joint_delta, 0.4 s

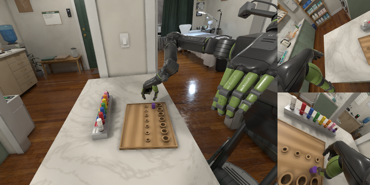R joints 108 74 -124 130 -138 81 -76, 416 -359 77, 4 -3 -100, 78 -63 5, 25, tips 15 19 124, 15 75 125, 6 43 74, -10 41 66, -21 39 60. L joints 114 41 -77 113 82 -98 70, 447 128 336, 0 0 -100, -100 0 0, 96, tips 15 12 123, 21 -106 124, 4 -106 125, -13 -107 122, -28 -104 102. Torso joints 450. Base. Camera 746 290 511, -33 -81 -48, -91 41 -6

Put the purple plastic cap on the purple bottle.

R470489491536471522555501t500500500i500500500m500500499r500500500l500500499 B500500500
